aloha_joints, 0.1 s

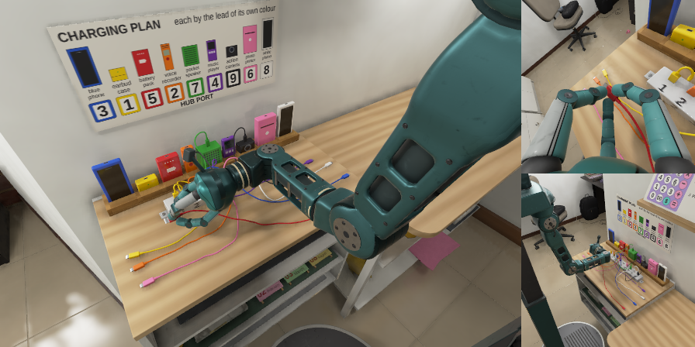R joints 1 4 80 88 -90 55, 441 215 108, 32 75 -58, 37 -67 -65, 11, tips 0 -10 150, 13 8 151, -14 8 151. Torso joints 783. Base. Camera 10 283 592, 61 -42 -67, -55 -83 1
[0.015, 0.064, 1.405, 1.538, -1.578, 0.954, 0.08, 0.000, -0.010, 0.150, 0.013, 0.008, 0.151, -0.014, 0.008, 0.151, 0.783, 0.000, 0.000, 0.000]

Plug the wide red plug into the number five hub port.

[0.055, 0.175, 1.193, 1.537, -1.602, 0.703, 0.00, 0.000, -0.010, 0.150, 0.006, 0.004, 0.149, -0.008, 0.005, 0.148, 0.783, 0.000, 0.000, 0.000]
